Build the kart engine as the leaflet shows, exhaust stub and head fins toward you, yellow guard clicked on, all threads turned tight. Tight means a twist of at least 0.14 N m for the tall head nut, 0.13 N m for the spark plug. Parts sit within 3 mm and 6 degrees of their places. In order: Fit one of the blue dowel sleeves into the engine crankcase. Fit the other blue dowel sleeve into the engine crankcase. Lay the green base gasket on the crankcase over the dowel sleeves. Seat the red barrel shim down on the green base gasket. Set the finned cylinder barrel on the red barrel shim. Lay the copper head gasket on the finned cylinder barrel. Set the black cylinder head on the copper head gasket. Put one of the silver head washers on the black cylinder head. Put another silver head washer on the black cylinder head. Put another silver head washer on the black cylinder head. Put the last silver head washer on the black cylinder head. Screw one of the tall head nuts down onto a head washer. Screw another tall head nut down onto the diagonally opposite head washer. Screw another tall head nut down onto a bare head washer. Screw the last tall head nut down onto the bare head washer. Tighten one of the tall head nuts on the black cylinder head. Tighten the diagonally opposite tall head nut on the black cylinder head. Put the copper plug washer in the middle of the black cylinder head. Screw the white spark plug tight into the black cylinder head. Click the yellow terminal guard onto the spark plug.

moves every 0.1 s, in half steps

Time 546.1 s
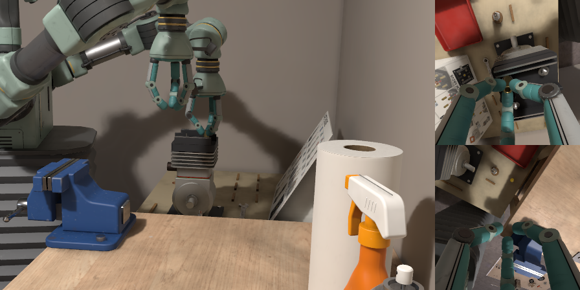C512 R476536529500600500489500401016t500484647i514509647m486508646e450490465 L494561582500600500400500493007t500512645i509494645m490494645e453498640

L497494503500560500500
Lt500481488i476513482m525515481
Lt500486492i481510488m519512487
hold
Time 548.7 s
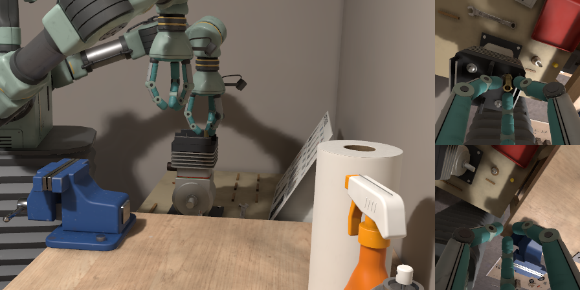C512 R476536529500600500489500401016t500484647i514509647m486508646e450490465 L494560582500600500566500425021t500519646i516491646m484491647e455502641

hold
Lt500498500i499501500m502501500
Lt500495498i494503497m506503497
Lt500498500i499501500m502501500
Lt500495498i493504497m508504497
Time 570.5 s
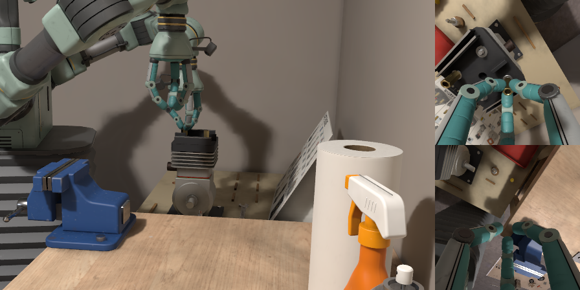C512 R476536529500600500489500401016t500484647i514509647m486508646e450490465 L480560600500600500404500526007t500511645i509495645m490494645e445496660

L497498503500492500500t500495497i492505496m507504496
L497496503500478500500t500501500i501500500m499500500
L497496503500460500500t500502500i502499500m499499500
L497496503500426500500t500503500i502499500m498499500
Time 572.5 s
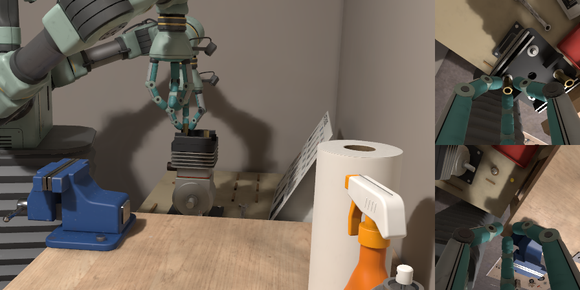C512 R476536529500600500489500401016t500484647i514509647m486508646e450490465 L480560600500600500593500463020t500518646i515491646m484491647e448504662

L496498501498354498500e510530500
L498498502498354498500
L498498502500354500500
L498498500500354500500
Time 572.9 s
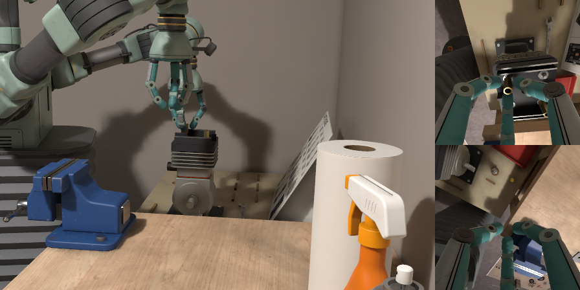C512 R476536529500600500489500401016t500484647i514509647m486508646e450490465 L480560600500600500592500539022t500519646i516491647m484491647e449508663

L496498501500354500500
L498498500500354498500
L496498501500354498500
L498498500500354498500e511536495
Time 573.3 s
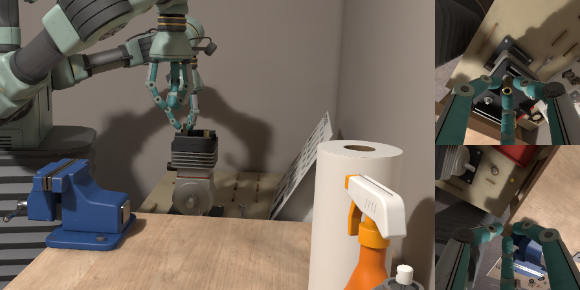C512 R476536529500600500489500401016t500484647i514509647m486508646e450490465 L480560600500600500538500593022t500519646i516491647m484491647e450512662

L498496500498362498500
L498498500498398500500
L498496500500440500500
L496498501
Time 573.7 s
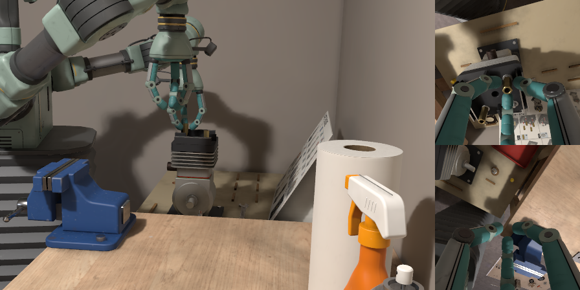C512 R476536529500600500489500401016t500484647i514509647m486508646e450490465 L480560600500600500478500597022t500519646i516491647m484491647e451517662

hold
hold
hold
L498498500500504500500t500496500i495503500m504502500
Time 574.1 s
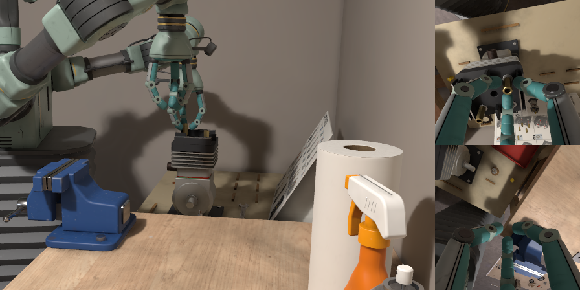C512 R476536529500600500489500401016t500484647i514509647m486508646e450490465 L480560600500600501474499597021t500519646i516491647m484491647e451517662

L498496500498510500500
L498496500498522500500t500496500i495503500m505502500
L498496500500540500500t500496501i497502500m504502500
L498498502500572500500t500494497i491505495m509505495
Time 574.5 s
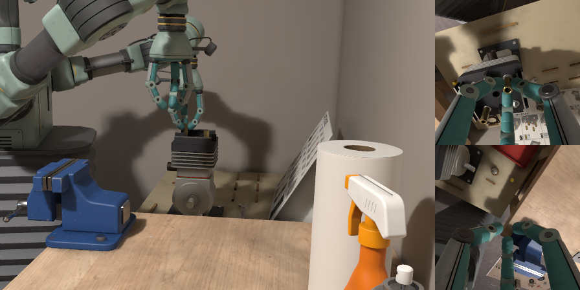C512 R476536529500600500489500401016t500484647i514509647m486508646e450490465 L480560600500600500487500599011t500514647i511493647m488493647e451516662

L497498503500604500500t500486492i481511487m518510488
L496498501500628500500t500484490i478513484m521512485
L497496503500640500500t500486492i481511486m519511487
L498496500500644500500t500485492i480512486m520511486
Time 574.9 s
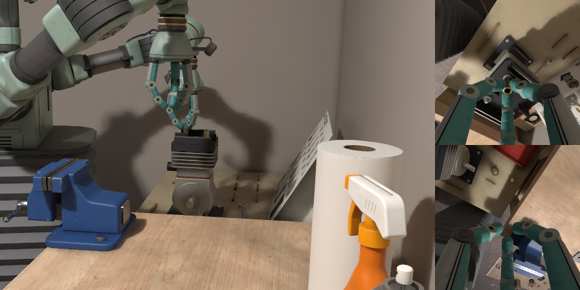C512 R476536529500600500489500401016t500484647i514509647m486508646e450490465 L480560600500600500551500586008t500512645i509494646m490494646e450512662

L498494502500646500500t500485491i479513485m521512485
L498494500500646500500t500484491
L498494500500646500500
L498496500500646500500
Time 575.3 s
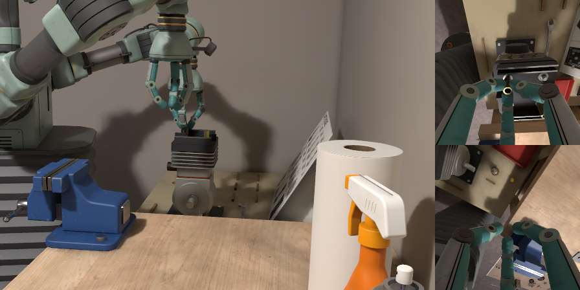C512 R476536529500600500489500401016t500484647i514509647m486508646e450490465 L480560600500600500597500526007t500512645i510494646m490494646e449508662

L498494500500646500500
L498494500500646500500
L496494501500646500500
L498494500500646500500
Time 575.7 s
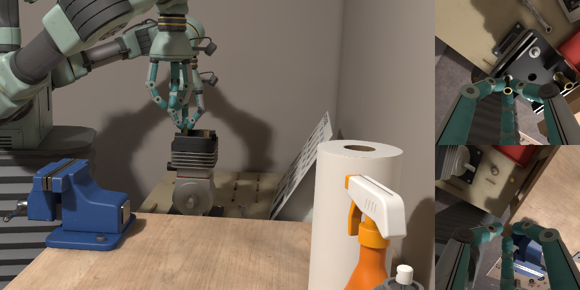C512 R476536529500600500489500401016t500484647i514509647m486508646e450490465 L480560600500600500587500450007t500512645i510494646m490494646e447504662

L496494501500646500500
L496494501500646500500e497488497
L496494501500646500500
L496494501500646500500
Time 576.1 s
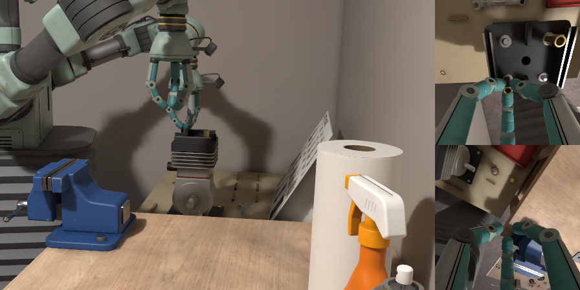C512 R476536529500600500489500401016t500484647i514509647m486508646e450490465 L480560600500600500527500404007t500512645i510494646m490494646e446502662

L496494501500646500500
L496494501500646500500
L496494501502646500500
L496494501502644500500
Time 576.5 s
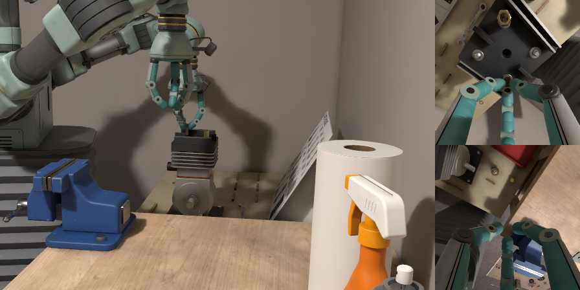C512 R476536529500600500489500401016t500484647i514509647m486508646e450490465 L480560600500600500451500413007t500512645i510494646m490494646e446499661

L496494501500644500500
L496494501500646500500
L496494501500646500500m521511486
L496494501500646500500
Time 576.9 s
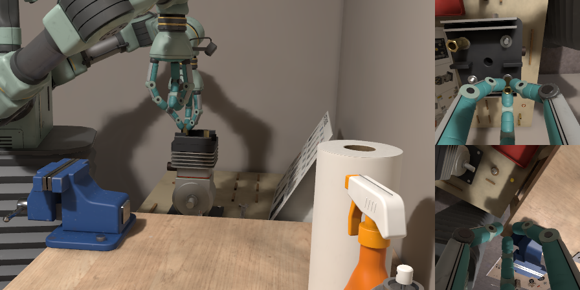C512 R476536529500600500489500401016t500484647i514509647m486508646e450490464 L480560600500600500404500472007t500512645i510494646m490494646e445497661

L496494501502638500500
L496494501502602500500
L496494501500560500500
L497494503500526500500
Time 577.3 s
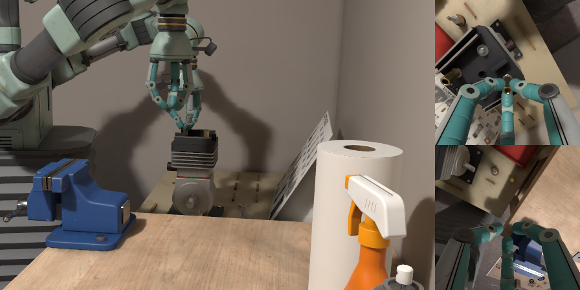C512 R476536529500600500489500401016t500484647i514509647m486508646e450490465 L480560600501600500403501525008t500512645i510494646m490494646e444496661

hold
hold
hold
Lt500485491i480513485m520511486
L496494501500498500500t500492496i489507494m511506494
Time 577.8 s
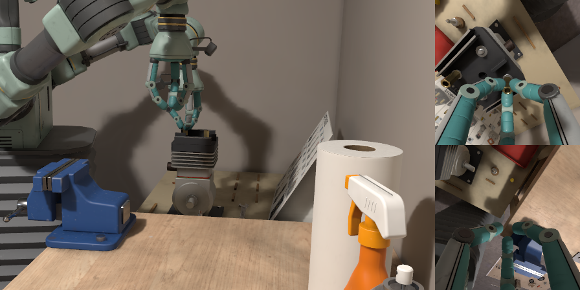C512 R476536528500600500489500401016t500484647i514509647m486508646e450490465 L480560600500600500404500527008t500512645i510494646m490494646e444496661

L496494501500494500500t500499500i499500500m501500500
L496496501500484500500t500501500i501499500m499499500
L496498501500472500500t500503499i502499499m498499499
L498498502500444500500t500504499i503499499m497499499
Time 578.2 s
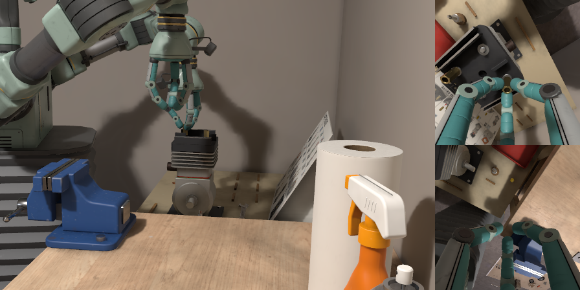C512 R476536529500600500489500401016t500484647i514509647m486508646e450490465 L480560600500600500402500518013t500514645i512493646m488492646e444496661

L498500502500410500500
L498498502500382500500t500501500
L498498500500364498500t500501501i502498501m498499501
L498498500498358498500t500502501
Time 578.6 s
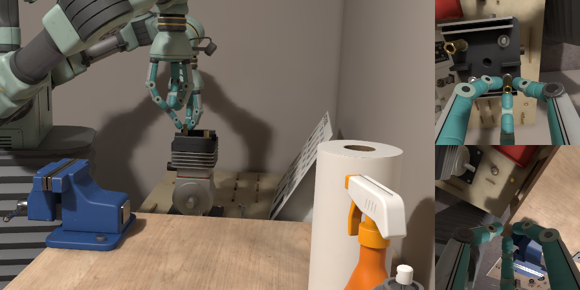C512 R476536529500600500489500401016t500484647i514509647m486508646e450490465 L480560600500600500409500459018t500517646i515491646m486491646e445497661

L496498501498356498500t500502501i502499500m498499500e509522504
L496498501498354498500m498499500
L496498501500354500500i501500500m499500500
L498498500500354500500
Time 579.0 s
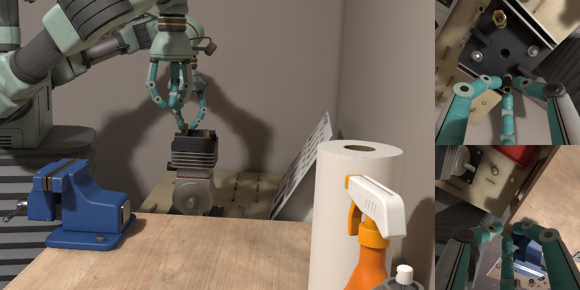C512 R476536529500600500489500401016t500484647i514509647m486508646e450490465 L480560600500600500464500407021t500518646i516491646m484490646e446499661

L498498500500354500500
L498498500500354498500
L496498501500354498500
L497498503500354498500
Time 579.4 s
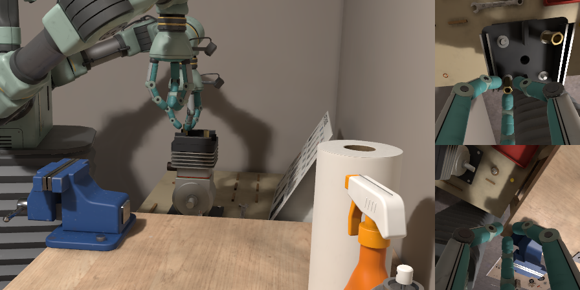C512 R476536529500600500489500401016t500484647i514509647m486508646e450490465 L480560600500600500540500408022t500518646i516491647m484491646e447501662

L496498501498354498500
L498498502498354498500
L498498500498354498500
L498498500500354500500
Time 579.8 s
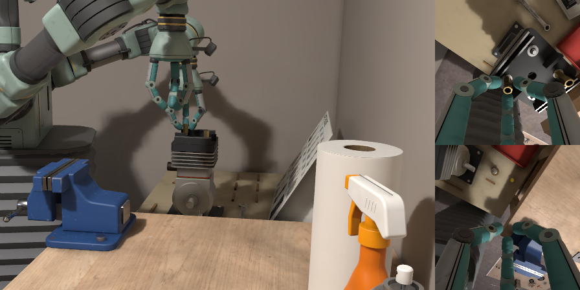C512 R476536529500600500489500401016t500484647i514509647m486508646e450490465 L480560600501600500593499463022t500518646i516491647m484491646e447504662

L496498501500356500500
L498496500500356500500e510530500
L498496500500354498500
L498498500498354498500
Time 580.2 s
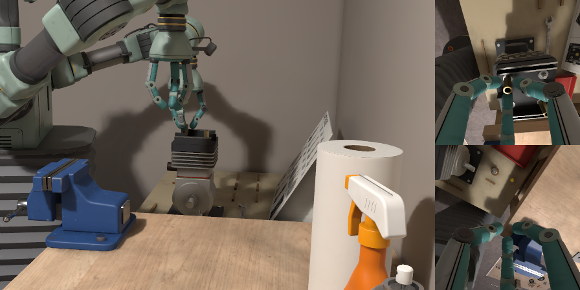C512 R476536529500600500489500401016t500484647i514509647m486508646e450490465 L480560600500600500592500539022t500518646i516491647m484491646e449508662

L498498500498354498500
L496498501498354500500
L496498501500354500500
L496498501500354500500
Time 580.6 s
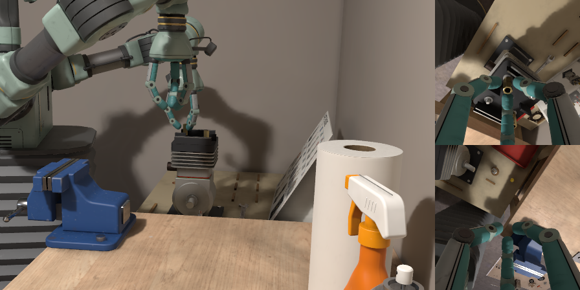C512 R476536529500600500489500401016t500484647i514509647m486508646e450490465 L480560600500600500538500593022t500518646i516491647m484491646e450512662

L498498500500354500500
L498498500500378498500
L498498500500420500500
L498498500500460500500
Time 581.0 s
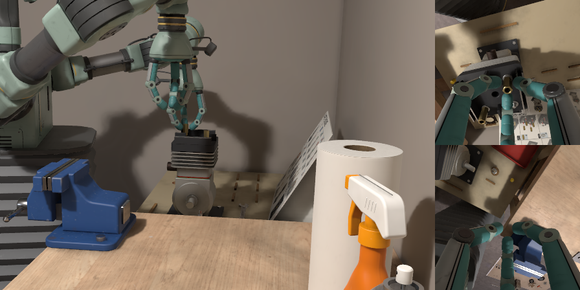C512 R476536529500600500489500401016t500484647i514509647m486508646e450490465 L480560600500600500478500597022t500518646i516491647m484491646e451516662

hold
hold
hold
L497496503500504498500t500497500i496502500m503502500
L497496503500510498500t500496500m504502500
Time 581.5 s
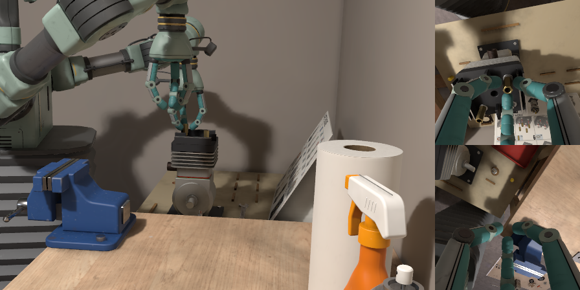C512 R476536529500600500489500401016t500484647i514509647m486508646e450490465 L480560600500600500474500597020t500518646i516491647m484491646e451516662

L497496503500522498500t500496500i496502500m504502500
L496496501500540500500t500496500i496502500m504502500
L498498500500572500500t500497499i495503498m504502498
L498498500500604502500t500489494i485509491m515508491
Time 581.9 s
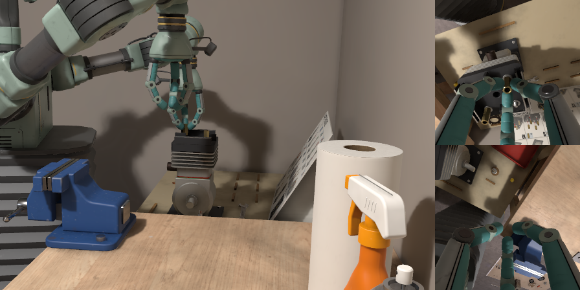C512 R476536529500600500489500401016t500484647i514509647m486508646e450490465 L480560600501600500492500600012t500514646i511493647m488493647e451515662

L498498500500628502500t500482490i477513484m523513484
L496496501500640500500i479513484
L496496501500644500500t500482489i477513482m523513483
L496496501500646500500i476514482m523513483
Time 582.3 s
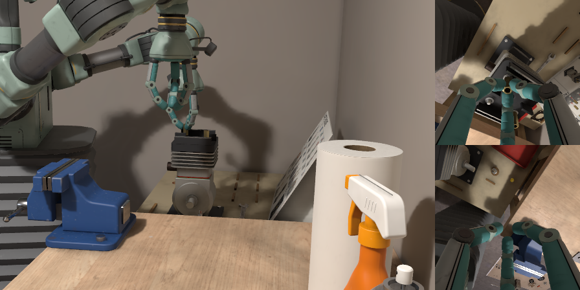C512 R476536529500600500489500401016t500484647i514509647m486508646e450490465 L480560600500600500559500581007t500512645i510495645m490494645e449511662

L496496501502646500500i477513483
L498496500502646500500t500482489
L496496501500646500500i476514482e497486497
L496494501500646500500
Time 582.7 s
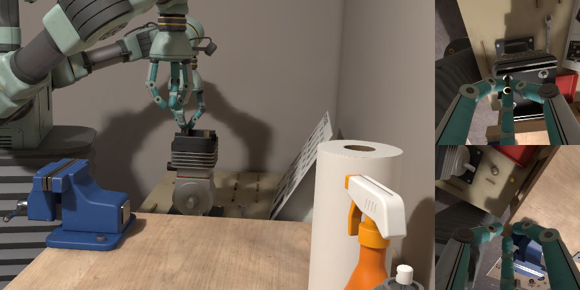C512 R476536529500600500489500401016t500484647i514509647m486508646e450490465 L480560600500600500599500516007t500512645i510494645m490494645e448506662

L496496501500646500500
L496496501500646500500
L496496501502646500500
L496494501502646500500
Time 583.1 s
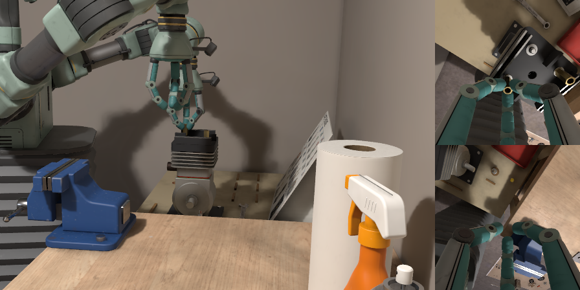C512 R476536529500600500489500401016t500484647i514509647m486508646e450490465 L480560600500600500582500442007t500512645i510495645m490494645e447504662

L496494501502646500500
L496494501500646500500
L496496501500646502500
L496494501500646502500
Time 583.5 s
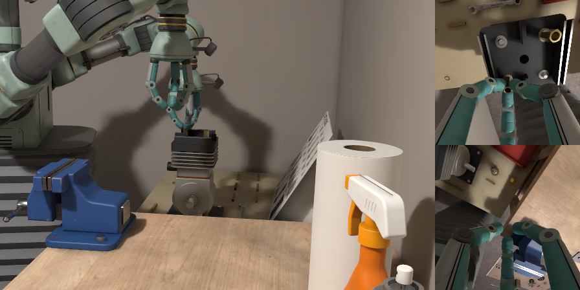C512 R476536529500600500489500401016t500484647i514509647m486508646e450490464 L480560600500600500517500402007t500512645i510495645m490494645e446501662

L496494501500646500500
L496494501500646500500
L496494501500646500500
L496494501502646500500
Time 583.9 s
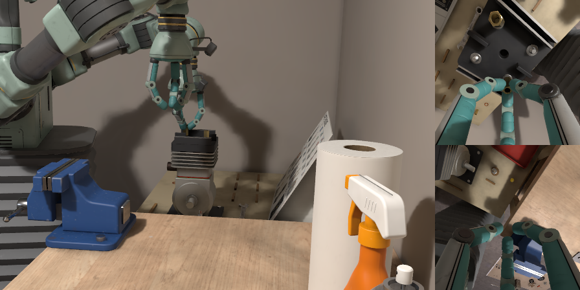C512 R476536529500600500489500401016t500484647i514509647m486508646e450490464 L480560600500600500443500418007t500512645i510494646m490494645e445498661

L496494501502646500500
L496494501500646500500
L497494503500646500500
L497494503500638500500
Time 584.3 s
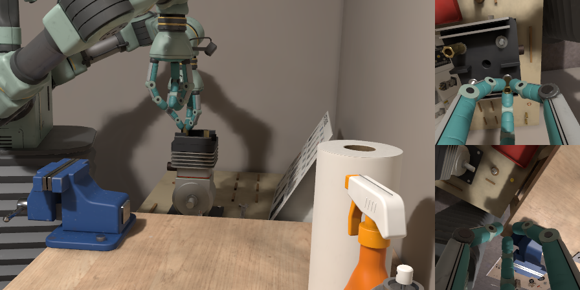C512 R476536529500600500489500401016t500484647i514509647m486508646e450490464 L480560600500600500402500482007t500511645i510494646m490494645e445496661

L497494503500602500500
hold
hold
hold
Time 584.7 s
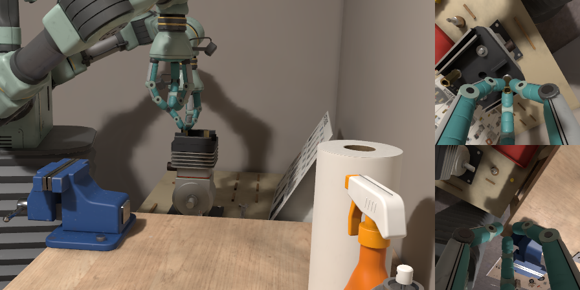C512 R476536528500600500489500401016t500484647i514509647m486508646e450490464 L480560600500600499403500525007t500511645i510494646m490494645e444496661

L496494501500502500500
hold
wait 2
L496494501500496500500t500490495i487507492m512508492
L496494501500492500500t500501500i499500500m501500500
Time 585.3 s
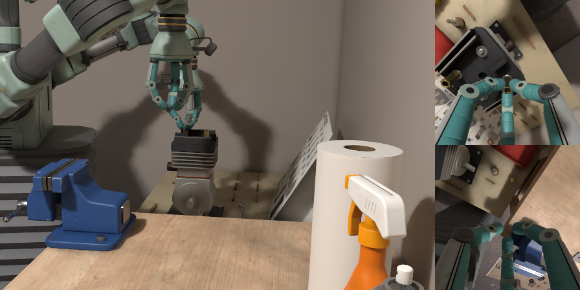C512 R476536529500600500489500401016t500484647i514509647m486508646e450490465 L480560600500600500403500526008t500512645i510494646m490494645e444496661

L497494503500478500500t500502500i501499500m499499500
L497496503500460500500t500503500i502499500m498499500
L497498503500428500500t500503499i502499499m498499499
L498500500500396500500t500502500
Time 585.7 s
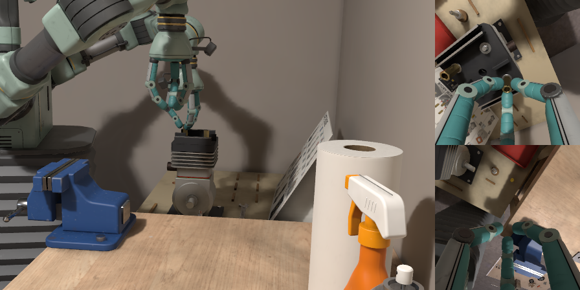C512 R476536529500600500489500401016t500484647i514509647m486508646e450490465 L480560600500600500400500509014t500515645i513493646m488492646e444496661

L498500500500372498500
L498498500500360498500m499500500
L498498500500356498500e509520502
L496498501498354500500
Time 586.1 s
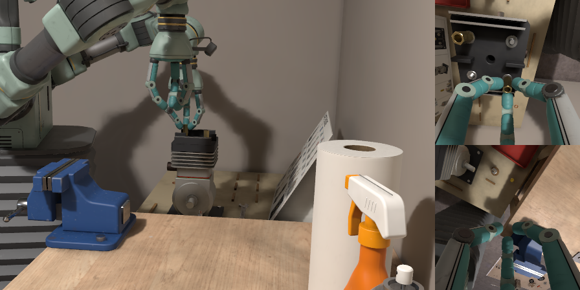C512 R476536529500600500489500401016t500484647i514509647m486508646e450490465 L480560600500600500418500442016t500516645i514492646m486492645e445497661

L497498503498354500500t500501501i502499501m498499501
L498498502498354500500t500502501
L498498502500354498500t500502501i502498501m498499501
L498498500500354498500i502499500
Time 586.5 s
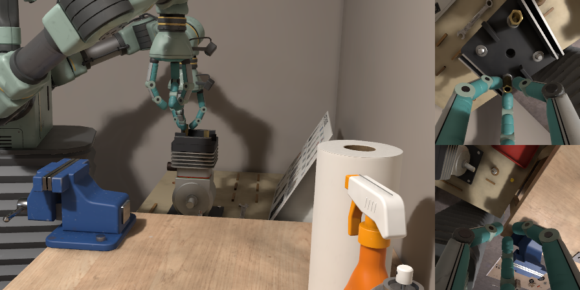C512 R476536529500600500489500401016t500484647i514509647m486508646e450490465 L480560600500600500483500401019t500517646i515491646m485491646e446500662

L496498501500354498500t500501500
L496498501500354500500t500501500
L496498501498354500500
L498498500498354500500
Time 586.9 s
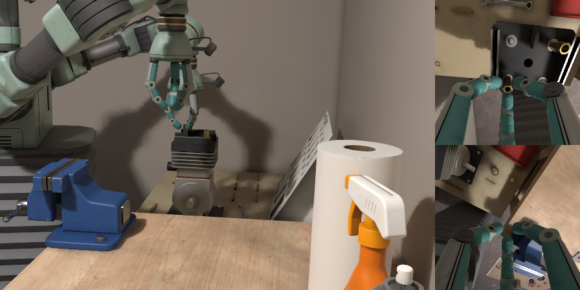C512 R476536529500600500489500401016t500484647i514509647m486508646e450490465 L480560600500600500557500418021t500519646i516491646m484491646e447502662

L498498500500354498500
L498496500500354498500
L498498500500354500500
L496498501498354500500
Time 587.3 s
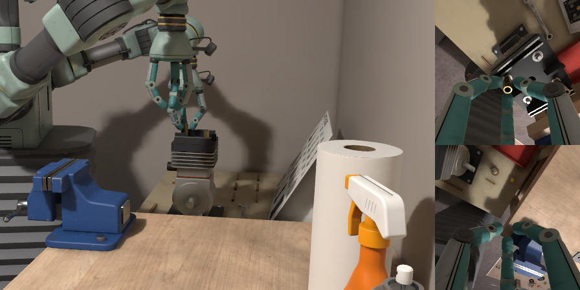C512 R476536529500600500489500401016t500484647i514509647m486508646e450490465 L480560600500600500598500482021t500519646i516491646m484491646e448505662

L498498500498354500500e510530500
L498498500500354498500
L498498500500356498500
L496496501500356498500
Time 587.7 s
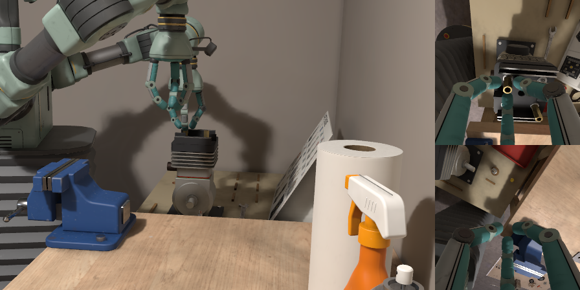C512 R476536529500600500489500401016t500484647i514509647m486508646e450490465 L480560600501600500583500556021t500519646i516491646m484491646e449509662

L496498501498354500500
L496498501498354500500
L498498500498354500500
L498498500500362500500
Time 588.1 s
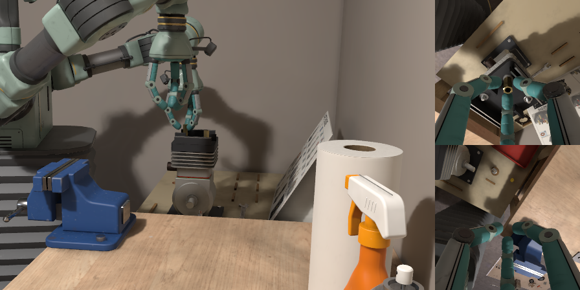C512 R476536529500600500489500401016t500484647i514509647m486508646e450490465 L480560600500600500519500598021t500519646i516491646m484491646e450513662

L498496500500398500500
L498498500500440500500
hold
hold
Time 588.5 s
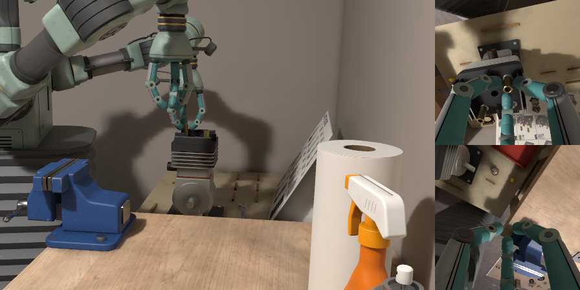C512 R476536529500600500489500401016t500484647i514509647m486508646e450490465 L480560600500600500475500597021t500519646i516491646m484491646e451515662

hold
hold
L497498503500504500500t500495500i496502500m504502500
L497498503500508500500
L497498503500522500500t500495500m504502500
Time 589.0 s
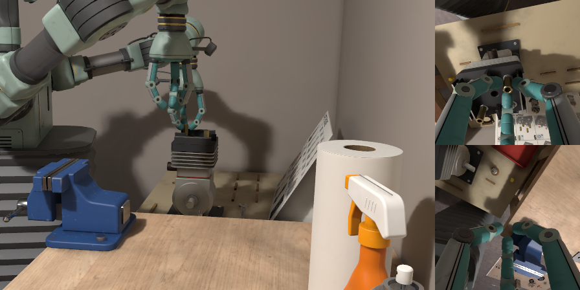C512 R476536529500600500489500401016t500484647i514509647m486508646e450490465 L480560600500600500476500597016t500515646i514492646m487492646e451515662

L496498501500540500500t500496500i496502500m503502500
L498498500500574500500t500496498i495503497m505503497
L498498500500604500500t500490494i487507492m514508491e496486501
L498498500500628500500t500489494i487508492m515508491
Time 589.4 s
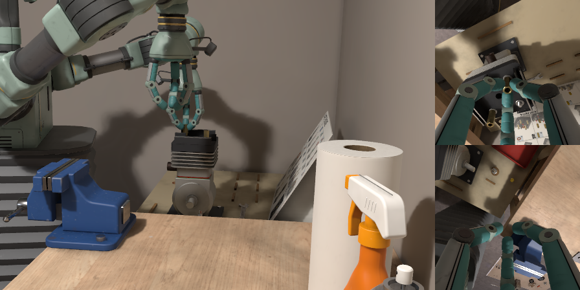C512 R476536529500600500489500401016t500484647i514509647m486508646e450490465 L480560600500600500507500600009t500512646i511494645m489494646e450513662

L498496500500640500500t500488494i487508492m516508491
L496496501500644500500t500486492i483510489m519511488
L496496501500646500500t500483490i480511486m521512485
L496496501500646500500t500481489i477512484m523514483
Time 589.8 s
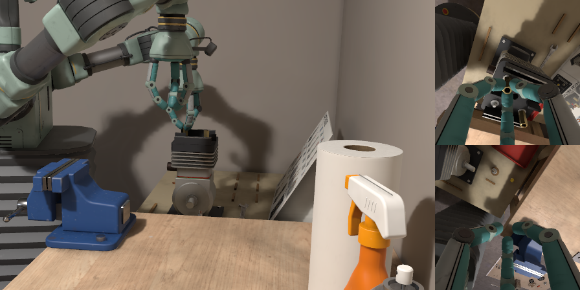C512 R476536529500600500489500401016t500484647i514509647m486508646e450490465 L480560600500600500573500568008t500512645i510495645m490494645e449509662

L496494501502646500500t500480487i476513481m525515480
L496494501502646500500i476513482
L496494501500646500500t500480488m525515481
L496494501500646500500
